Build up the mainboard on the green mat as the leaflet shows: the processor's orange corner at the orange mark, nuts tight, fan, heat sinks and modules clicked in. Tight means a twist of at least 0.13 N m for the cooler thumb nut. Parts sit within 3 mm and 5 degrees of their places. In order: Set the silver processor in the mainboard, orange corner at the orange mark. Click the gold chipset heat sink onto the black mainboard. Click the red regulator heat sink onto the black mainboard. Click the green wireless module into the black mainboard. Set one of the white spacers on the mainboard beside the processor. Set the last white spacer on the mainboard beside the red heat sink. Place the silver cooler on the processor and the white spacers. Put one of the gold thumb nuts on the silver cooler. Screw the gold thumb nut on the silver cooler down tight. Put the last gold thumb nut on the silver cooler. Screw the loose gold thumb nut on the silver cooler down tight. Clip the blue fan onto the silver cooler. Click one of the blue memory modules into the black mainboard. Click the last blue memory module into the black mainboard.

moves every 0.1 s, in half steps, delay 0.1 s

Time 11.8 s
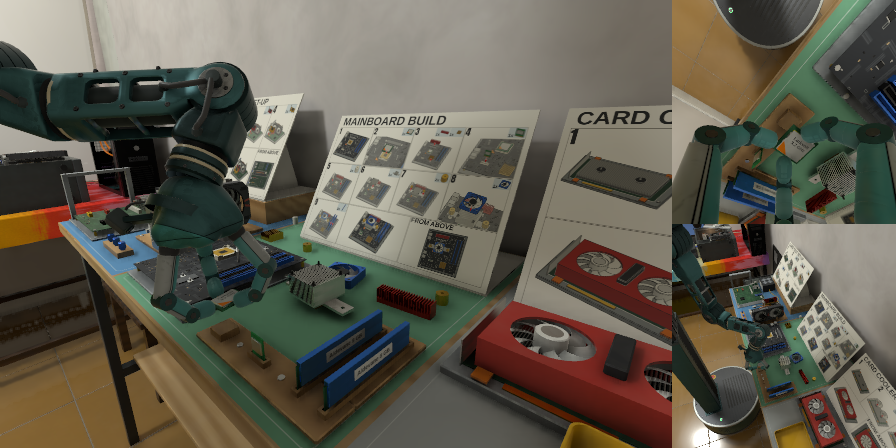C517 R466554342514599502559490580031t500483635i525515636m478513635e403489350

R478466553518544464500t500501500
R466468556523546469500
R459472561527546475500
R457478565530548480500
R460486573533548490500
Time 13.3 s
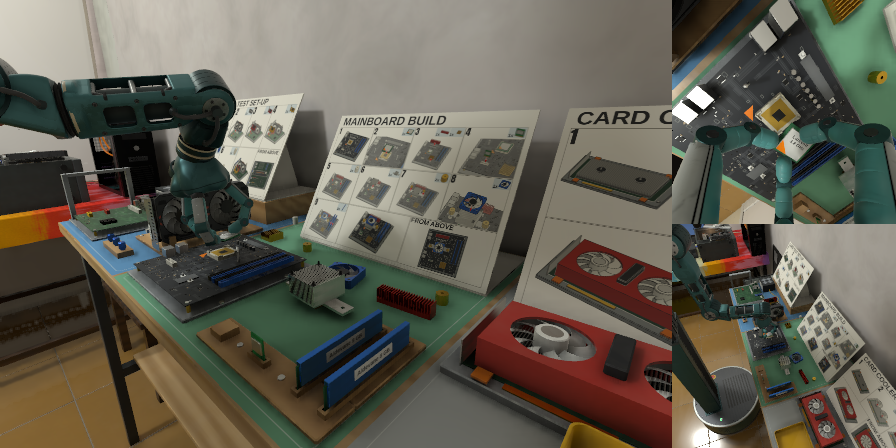C517 R447553396517599504590486459029t500484635i524514636m479512635e396490355

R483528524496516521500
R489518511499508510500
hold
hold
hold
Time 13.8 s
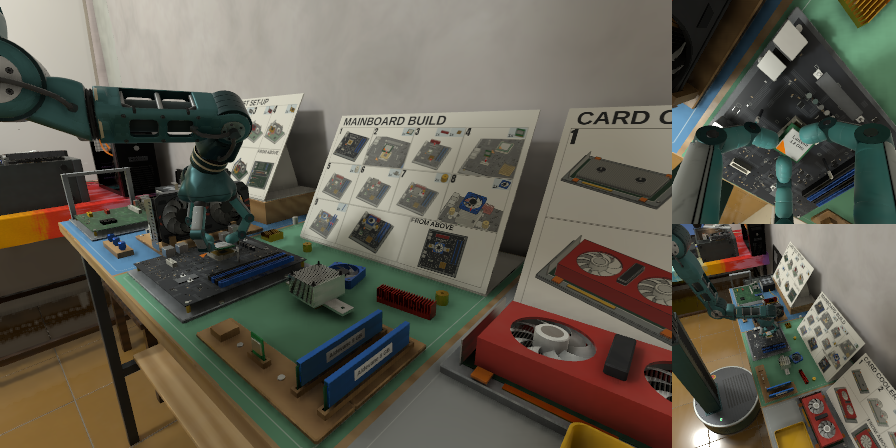C517 R443558402500600500585500447029t500484635i524514636m479512635e402489359

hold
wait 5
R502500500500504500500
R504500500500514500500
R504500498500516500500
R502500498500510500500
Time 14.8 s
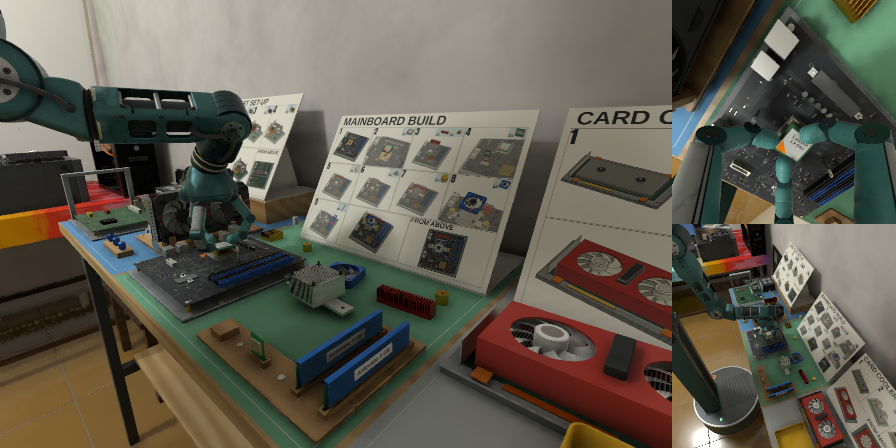C517 R443558402500600500581500442029t500484635i524514636m479512635e402489359

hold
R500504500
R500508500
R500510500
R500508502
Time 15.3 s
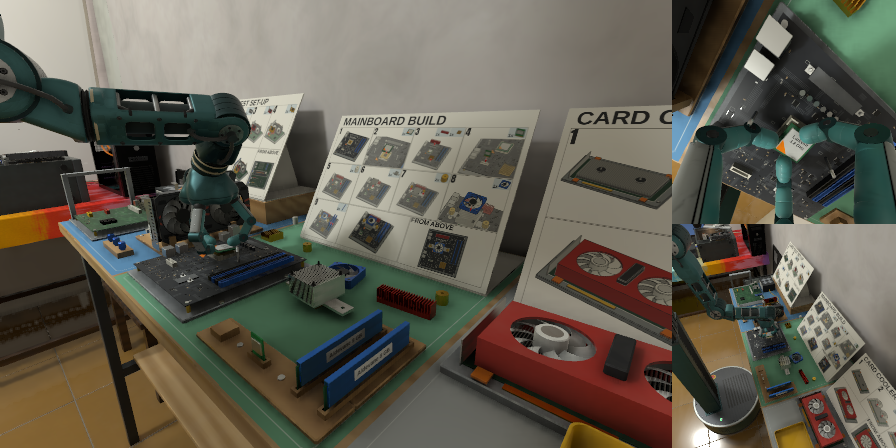C517 R443560402500600500580500439029t500484635i524514636m479512635e402489358

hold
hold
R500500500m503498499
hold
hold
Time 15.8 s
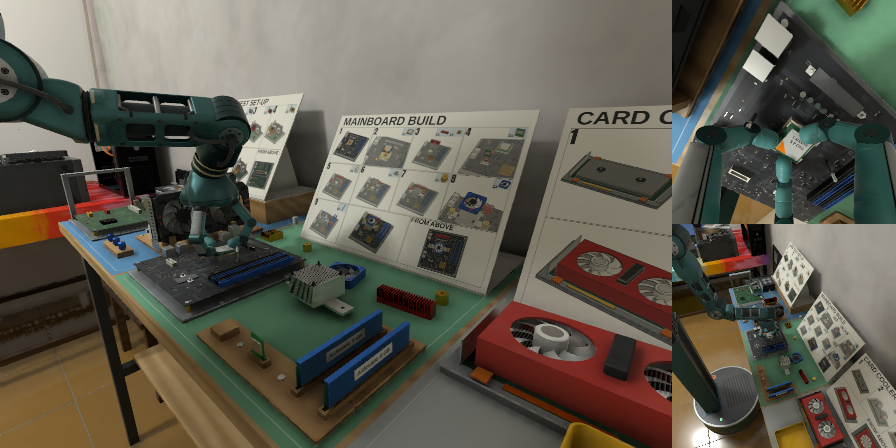C517 R443560402500600500580500440029t500484635i524514635m479512636e402489358

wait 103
Rm502499499
Rt500494501i499500500m499500500
Rt500487502i503502501m495503501
Rt500484502i504503501m493504501
Rt500488501i505503502
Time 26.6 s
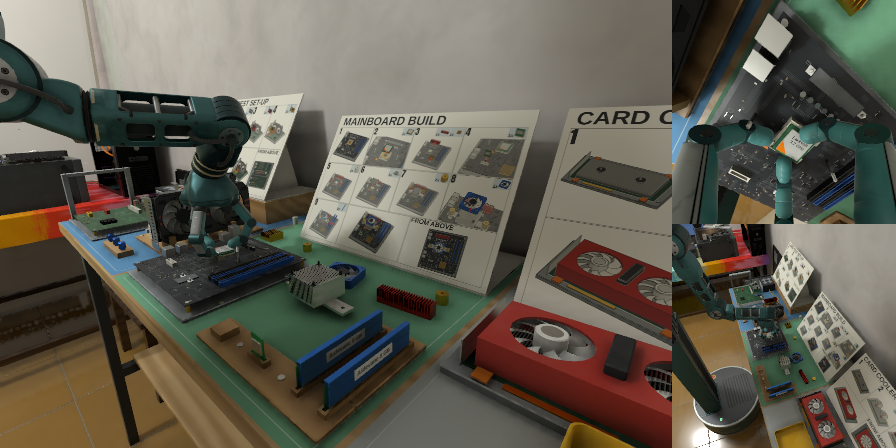C517 R443560402500600500580500440037t500476636i525514636m476514636e402489358

Ri503502501
R500494500t500498500
R500478500i502501501
R500462500
R500450500t500501500
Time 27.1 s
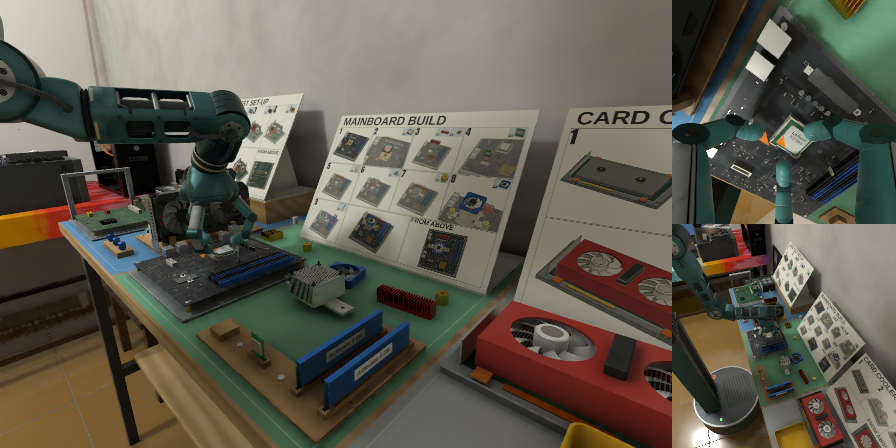C517 R444558402500600500580500440049t500467637i528516637m472516637e402489358

R500454498i499500500
R500474498
hold
hold
hold
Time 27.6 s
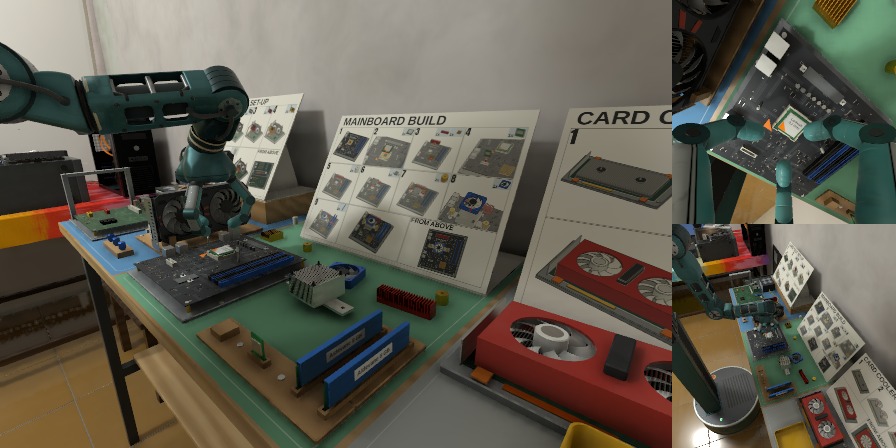C517 R443550402500600500580500440049t500467637i528516637m472516637e401489358

hold
Rt500499501i501501501m499501501
Rt500490508i509505508m492505508
Rt500474515i524514515m476514515
Rt500462514i537522514m463521514
Rt500461507i535520507m465520507
Rt500472501i523513501m477513501
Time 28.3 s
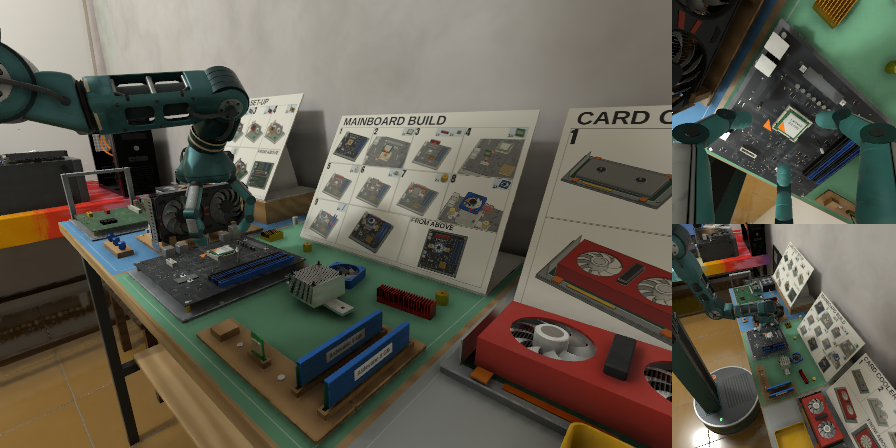C517 R444550402500600500580500440082t500451649i543525649m457525649e401489358

hold
hold
hold
R507482507500504500500t500502500i499500500m501499500
R514462517502508500500t500512500i494497500m506497500
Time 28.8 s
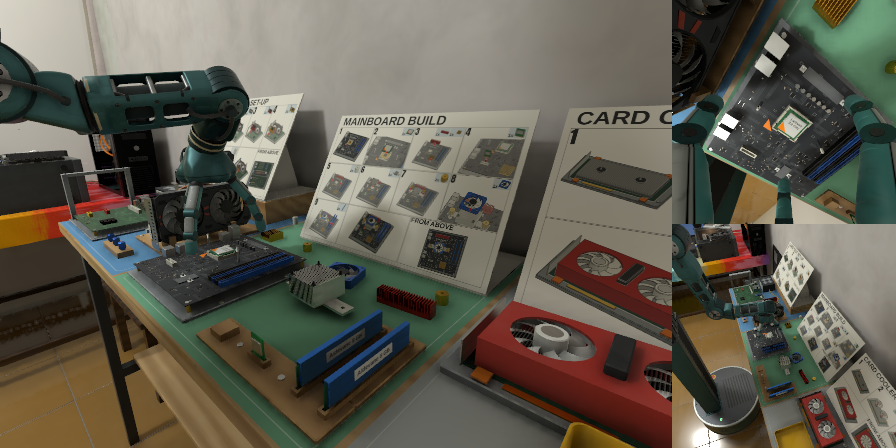C517 R444550402500600500580500440148t500416653i573542653m427542652e401489358

R519450522504510498500t500513500i490494500m510494500
R517448522504510498500t500511500i491495500m510494500
R516446520504508500500t500506500i491495500m510494500
R517444522504508500500t500505500i491495500m510494500
R519446522504510498500t500504500i491495500m510494500
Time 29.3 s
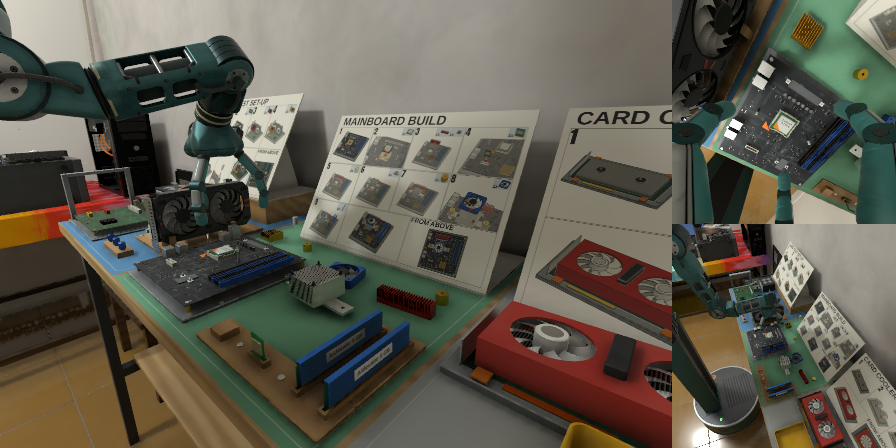C517 R447539406501600502575501434127t500429653i563536653m438536653e404489360

R519448524504510498500t500505500i491495500m510494500
R519448526506510497500t500506500i491495500m510494500
R519448528508508497500t500508500i491495500m510494500
R518452532506510497500t500508500i491495500m510494500
R518456536506512499500t500508500i490495500m510494500
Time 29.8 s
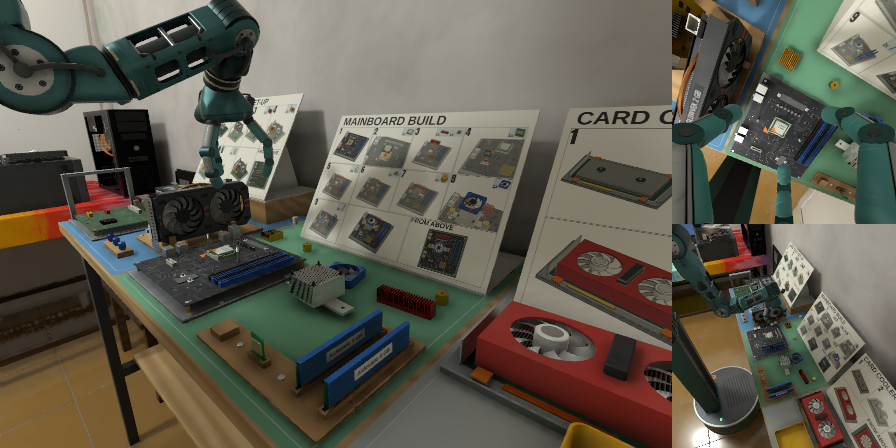C517 R453524414504600507569503427097t500439653i548528653m454526653e409487363

R519462542506514501500t500508500i490494500m510494500
R519472546506514503500t500508500i490494500m510495500
R516496549505518506500t500509500i490494500m505497500
R514520549503520508500t500512500i495497500m504498500
R509540541499520508500t500512500i496498500
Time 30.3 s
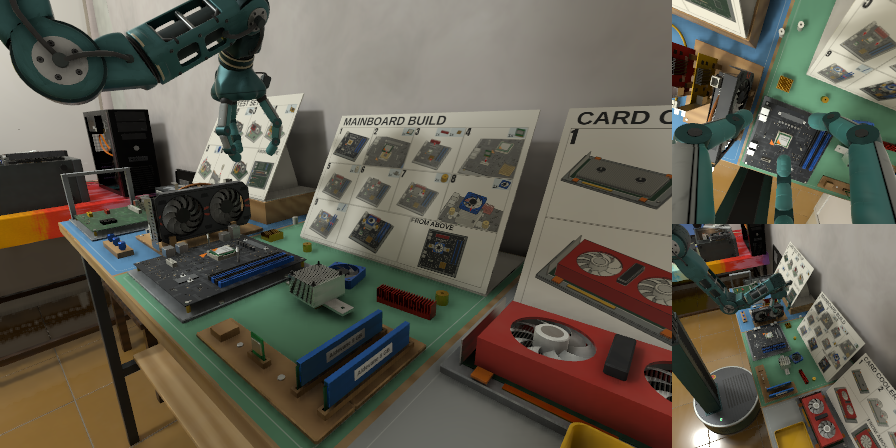C517 R458516425504599512558507419067t500451653i535520653m468519653e415484369

R508548533499520506500t500504499i493496498m507496498
R507554523497518506500t500515495i478487491m521488491
R506558517496516504500t500502499i499499499m501499499
R506560513496516502500t500502501i506503502m494503502
R503560512494514501500i512507504
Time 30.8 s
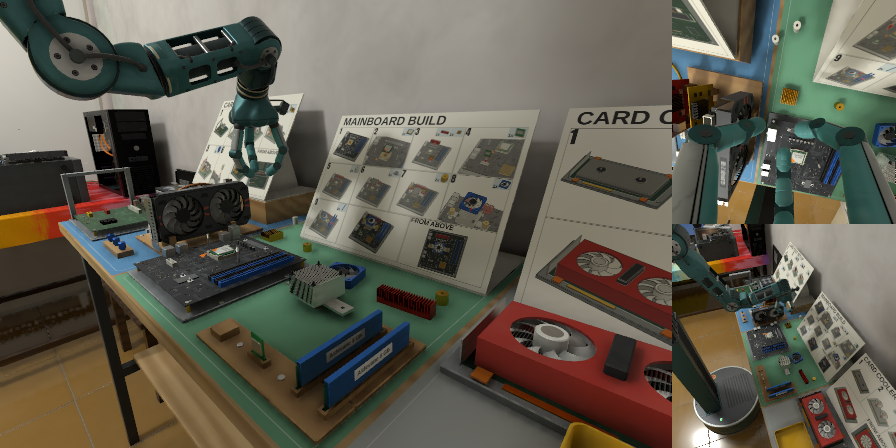C517 R460529433498600509543508410033t500468650i519511648m481511648e416482372

R503560510494514501500
R505560506494514499500
R502560502494512499500
R502558500494512497500
R504550504496510496500
